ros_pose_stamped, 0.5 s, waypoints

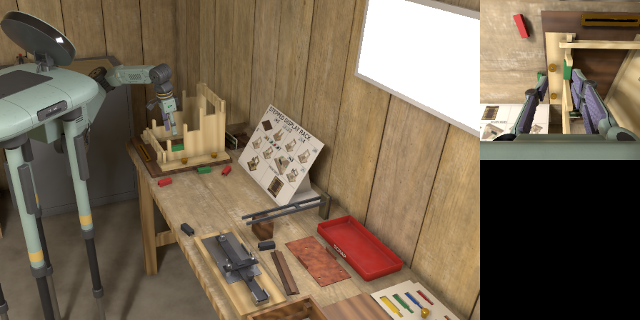R 536 -258 196, 13 -10 -99, 62 79 0, 42. Base. Camera -982 -1281 1051, 80 37 -48, 44 -90 4
pose: {position: {x: 0.5359, y: -0.2575, z: 0.1955}, orientation: {x: 0.326, y: 0.942, z: -0.026, w: 0.077}}
gripper: {position: 0.0425}
base: {forward: 0.0000, left: 0.0000, turn_left: 0.000}

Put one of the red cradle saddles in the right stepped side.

pose: {position: {x: 0.4365, y: -0.2838, z: 0.1399}, orientation: {x: 0.273, y: 0.959, z: -0.023, w: 0.076}}
base: {forward: -0.0001, left: -0.0001, turn_left: 0.000}
